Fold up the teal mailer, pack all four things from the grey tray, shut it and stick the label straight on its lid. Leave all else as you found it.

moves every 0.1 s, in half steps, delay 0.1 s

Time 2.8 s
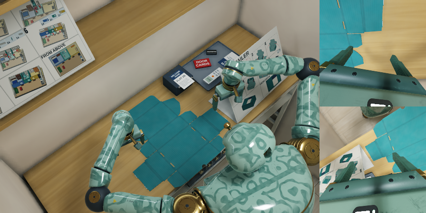C556 R560789447499600500411500455110e632740451 L454812407500600501411500455110e435773338

hold
E490499
E465497
E434494
E412492
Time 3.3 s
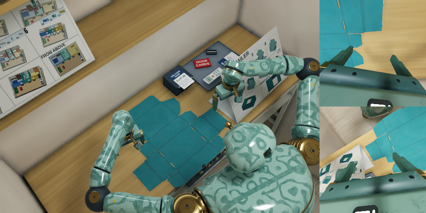C556 R560789447499600500411500455110e632740451 L454812407500600501411500455110e435773338

R501500498 E411492
E432494
L501498498
R500498500
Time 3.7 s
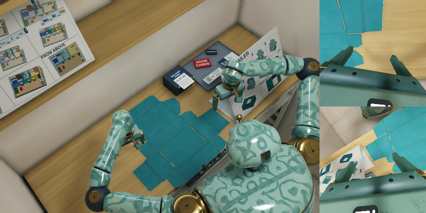C556 R560789447499600500411500455110e632740451 L454812407500600501411500455110e435773338

hold
hold
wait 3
R501496498 L501496498
R501486498e501488496 L501486498e501478496
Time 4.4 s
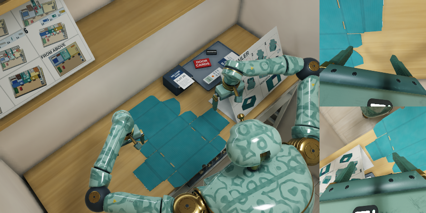C556 R560789447499600500411500455110e632740451 L454812407500600501411500455110e435773338

R501474496e503474493 L501474498e504460495
R501462496502500501500e502460488 L501460498502500501500e507448494
R503454497e503454486 L503454497e507444494
R501446498e501450485 L503446499e508440497
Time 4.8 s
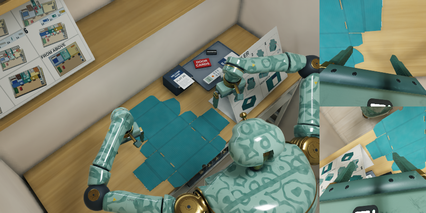C556 R560780447499600501411500455110e632733448 L454803406499600501411500455110e436763337

R501448498e501450487 L500448500e508444497
R501452498e501452487 L500450500e508446497
R500458500e500456489 L501458498e508452497
R500456500e500454489 L500456500e508450497
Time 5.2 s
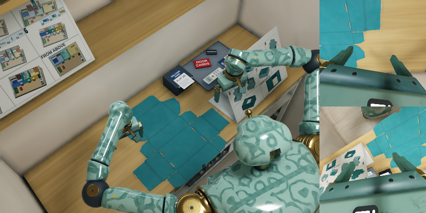C556 R560771447499600501411500455110e632722446 L454794406499600501411500455110e438751336

R500454500e501452487 L500454500e508448497
R501458498e500456489 L501456498e508452497
R501460498e501458492 L501460498e508454497
R500456500e499454491 L500458500e507452498
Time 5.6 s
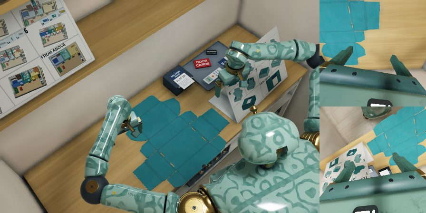C556 R560762447499600501411500455110e632713443 L454785406500600501411500455110e440741336

R500456500e499454491 L500456500e507450498
R502456501e499454491 L500454500e507450498
R502454501e499454491 L500454500e507450498
R500454500e499454491 L502456501e507452498
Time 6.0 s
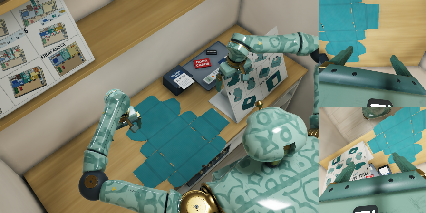C556 R560752447499600501411500455110e632703441 L454775407500600501411500455110e441730335

R500460500e498456493 L500458500e505454498
R500458500e498454493 L501458498e505452498
R500458500e498454493 L501458498e505450498
R500466500e500460496 L500464500e504456500
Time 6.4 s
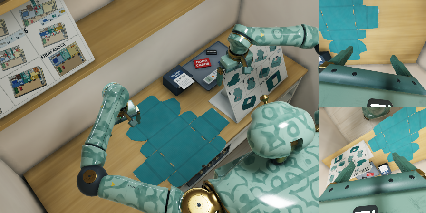C556 R560743447499600501411500455110e632693440 L454766407499600501411500455110e442720335

R500478500498500499500e499470497 L500476500e504466500
R500488500 L500490500e502482501
hold
hold
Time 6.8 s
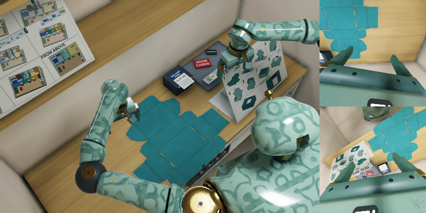C556 R560741447500600500411500455110e632689440 L454764407500600501411500455110e443716335

L501496498500500500500
hold
hold
B501500507
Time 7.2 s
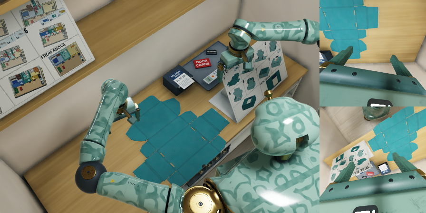C556 R559741447500600500411500455110e632689440 L454763406500600501411500455110e443716335

B502500521
B503501539
B505501554
B506501562
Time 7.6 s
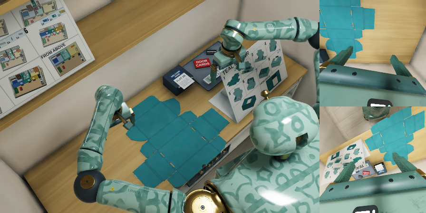C556 R548741446499600500416500446110e620689446 L446763395499600501416500446110e442716322

B506501562
B505501555
B503501542
B502501524
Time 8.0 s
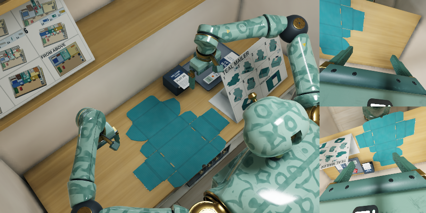C556 R528741442500600500426500433110e600689453 L436764375499600501425500433110e444716303

hold
hold
hold
hold
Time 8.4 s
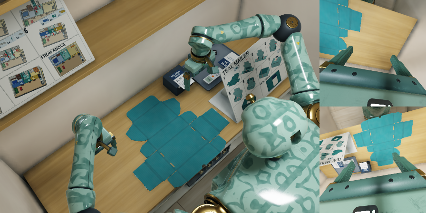C556 R527741441499600500427500432110e598689453 L436763373499600501426500432110e445716301

hold
hold
R500500497
R497504490494500501500
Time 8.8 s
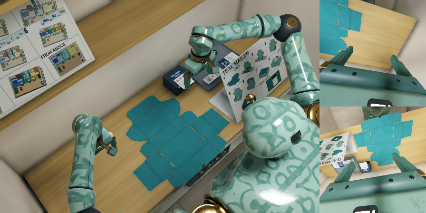C556 R526741441500600500426500432110e598689453 L436763373499600501426500432110e445716301

R493506480489502504500
R488508469484504505500e499510504
R485510456477506508500e496512505
R481512446471508508500e497520508
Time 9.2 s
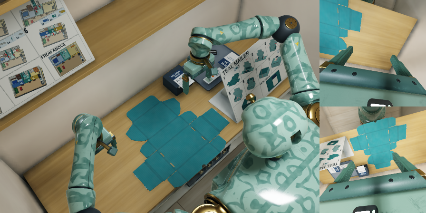C556 R523743433495599486425487436110e597691454 L436763373499600501426500432110e445715301

R478510436466510509500e497530510
R475504426458512509500e497532510
R472496417450516510500e499536512
R470488410444522508500e500540513
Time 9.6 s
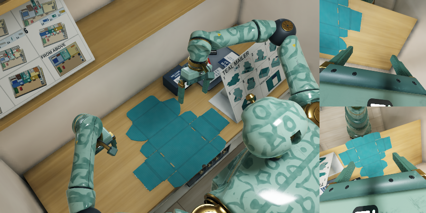C556 R518743417486589457420464451110e596698456 L436763373499600501426500432110e445716301

R469476407436526505500e496546512
R467460408430530503500e500552513
R463446415424534498500e502554511
R461430428417540491500e503554510
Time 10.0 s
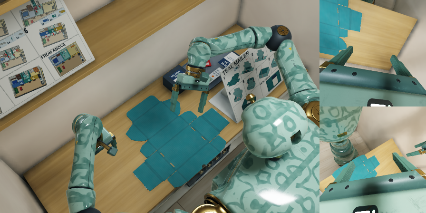C556 R511736401474563427415450487110e596707459 L436763373499600501426500432110e445716301

R458418446410542483500e506562509
R454410468405544477500e505562506
R450410493401544469500e511568506
R446414522397544461500e510568503
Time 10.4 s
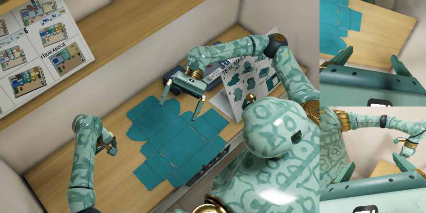C556 R502718394455514412412475541110e597719460 L436763373499600501426500432110e445715301

R444428551393542453500e514572501
R441448576390544447500e517568498
R438478593389542442500
R441514603389540435500
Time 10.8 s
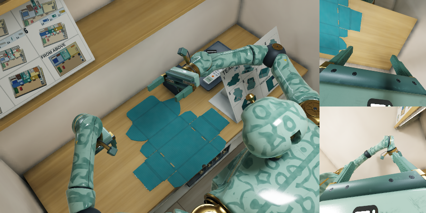C556 R488708410424473441438558554110e599733460 L436763373499600501426500432110e445716301

R448550606390536430500
R460584600389532427500
R477612585391528426500
R492636564397524423500e522562481
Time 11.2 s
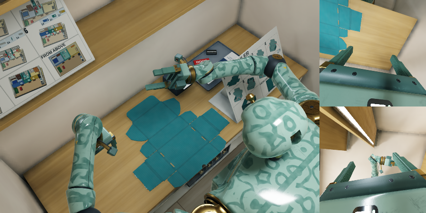C556 R480727430403489478490599495110e603745457 L436763373499600501426500432110e445716301

R502656551419526425500e514554481
R510668543443526425500e508544483
R522668537457526428500e504534485
R538664523464522428500e504530485
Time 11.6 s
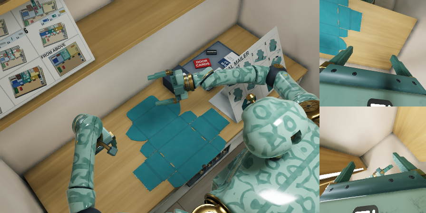C556 R483757438405529491530584456110e606755454 L436763373499600501426500432110e445716301

R553652510467520430500e502526487
R566638499471516436500e504524488
R570624493476514439500e504522488
R574606488479510442500e504520488
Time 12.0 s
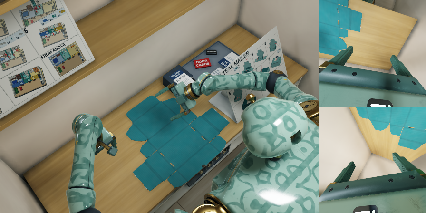C556 R495787438427567490556551434110e607760451 L436763373499600501426500432110e445716301

R575590483481508448500e501518488
R572576484485506454500e503518490
R568564483487504458500e502516491
R561550486490502463500e500512493
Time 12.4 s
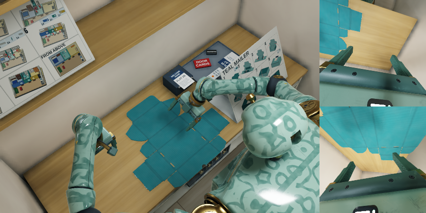C556 R510804435453587483565521427110e608765448 L436763373499600501426500432110e445716301

R554540485491502468500e500510493
R546530489494500475500e502508494
R537524490494500481500e501508496
R528518493496500485500e501506496
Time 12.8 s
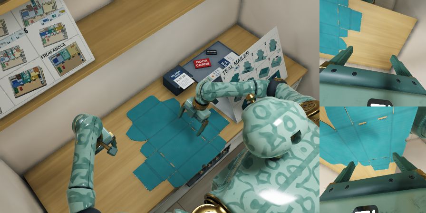C556 R521812432471593478566503425110e609767447 L436763373499600501426500432110e445716301

R518510496498500489500e497502498
R510502497
hold
hold
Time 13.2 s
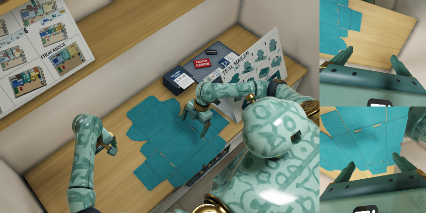C556 R522813432474594478566500425110e609767447 L436763373499600501426500432110e445716301

hold
L502502501
L506510502499506502500
R500500500 L512526507495516504500
L525546514492528507500
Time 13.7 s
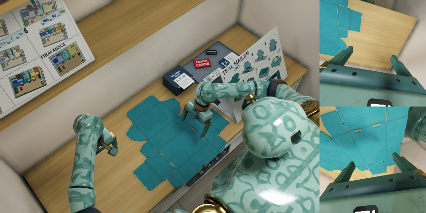C556 R522813432474594478566500425110e609767447 L437766374498600499423498436110e444717302

R500500500 L537566520491540508500e500546533
L552582524490552510500e503560540
L567596528491562508500e508574543
L586602532492570507500e515586544
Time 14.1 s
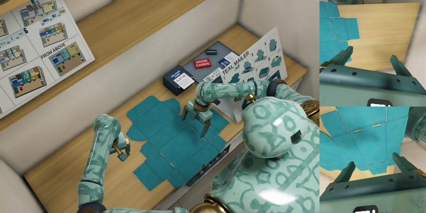C556 R522813432474594478566500425110e609767447 L447783379490599494406489468110e445728310

L604604535496576505500e525600544
L620602533502578504500e534608538
L634594531507576500500e544614528
L645578526512574497500e556616519
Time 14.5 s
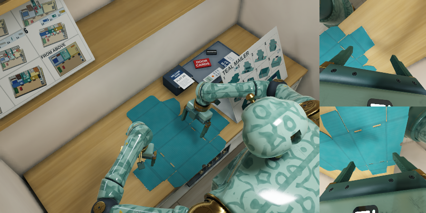C556 R522813432474594478566500425110e609767447 L471804386486599501404486523110e452751319

L649562524518568496500e566614509
L647544520522560494500e573606502
L638526516522550494500e576596495
L620510513522542494500e576584489
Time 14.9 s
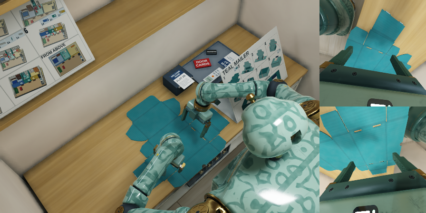C556 R522813432474594478566500425110e609767446 L505815391495598521425482563110e467773320

L601500508522532494500e569570484
L581494505521524496500e560554483
L559490504515516496500e549540484
L539492502511510498500e536526489
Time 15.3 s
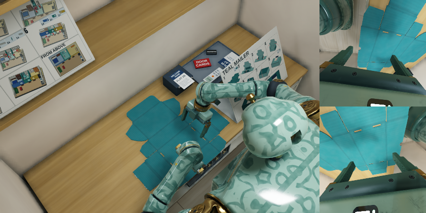C556 R522813432474594478566500425110e609767446 L521813392502594534435475572110e480785317

L520496500506504499500e518514493
L507498500e505506496
hold
hold
R488536493495500504488 L493506492504502501497
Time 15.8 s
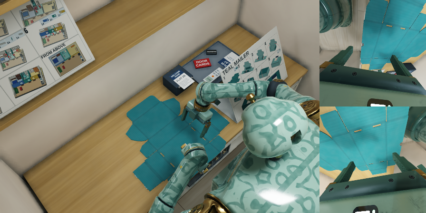C556 R522813432474594478566500425110e609767446 L522813393502593536436474572110e483787316

R475572486491500508476 L486514485509502502494
R472590481490500510500 L484518481510502503500
R473588482493500510494 L486518479510502503497
R480580487494500508500 L486518482510502503500
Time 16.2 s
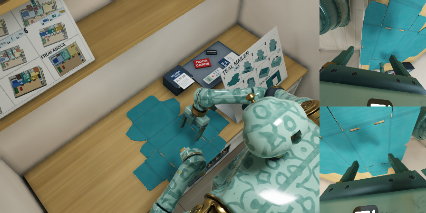C556 R517827429470591472567499426080e606775439 L519816390501591541437469571101e480787308

R486566492495500506500 L486518482510502503497
R494550495 L486516482510502503500
R496534495 L484516481510502503497
R486520482 L484518481510502503500
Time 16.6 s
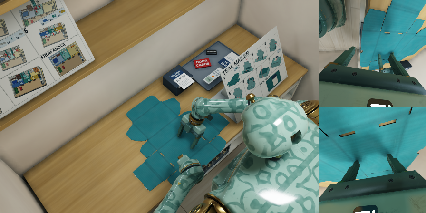C556 R515839428466589469567500426079e604779435 L516820386500588548439462570095e478785298

R472518467 L485520484509502502497
R463518455498500499500 L482518484509502502500
R461518451 L480518483510502503497
R497500500500500500500 L497500500500500500500
